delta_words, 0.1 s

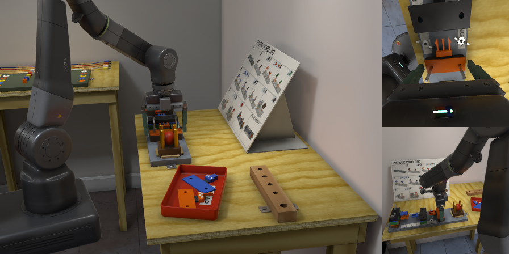R -92 522 1348, 0 100 0, 99 0 15, 110. Base. Camera 1395, -1 36 93, 100 2 0

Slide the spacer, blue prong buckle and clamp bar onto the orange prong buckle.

R right 1 up 8 away 1 B500500500
